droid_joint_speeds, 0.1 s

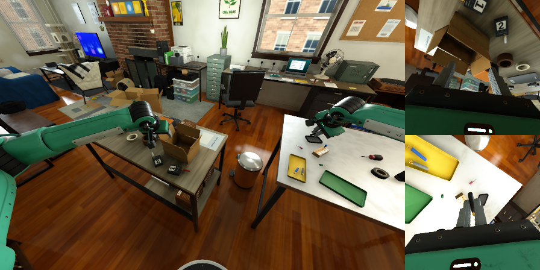R joints 115 71 -121 94 -107 63 -73, 655 -563 287, 44 -24 -87, 89 24 38, 9. L joints 84 47 -82 112 -119 79 -114, 641 194 285, 50 -5 -86, 1 100 -5, 67. Torso joints 659. Base. Head 0 40. Camera 140 -1 709, 76 0 -65, 0 -100 0

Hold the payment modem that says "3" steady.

[0.00, -0.02, 0.00, 0.00, 0.00, 0.01, 0.01, 0.94, -0.01, 0.01, 0.00, -0.02, 0.01, -0.02, -0.02, 0.39, 0.000, 0.011, 0.022, -0.01, 0.00, 0.00]
